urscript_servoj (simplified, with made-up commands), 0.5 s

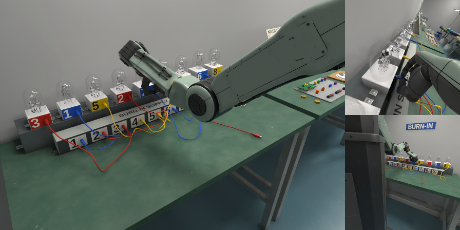R joints 24 40 63 -39 -93 99, 656 -410 100, 24 -16 -96, -56 -83 0, 0, tips 22 42 128, 26 66 131, 8 54 75, -13 52 67. Torso joints 645. Base. Camera 218 427 554, 33 -79 -51, -92 -39 0
servoj([0.4247, 0.7000, 1.0990, -0.6868, -1.6229, 1.7349])
rq_move(255)
set_thumb([0.022, 0.042, 0.128])
set_index([0.026, 0.066, 0.131])
set_middle([0.008, 0.054, 0.075])
set_ring([-0.013, 0.052, 0.067])
set_torso([0.645])
set_base([0.000, 0.000, 0.0000])

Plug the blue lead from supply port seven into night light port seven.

servoj([0.4237, 0.7245, 1.0548, -0.6863, -1.6193, 1.7604])
set_thumb([0.026, 0.060, 0.119])
set_index([0.028, 0.050, 0.121])
set_ring([-0.014, 0.052, 0.067])
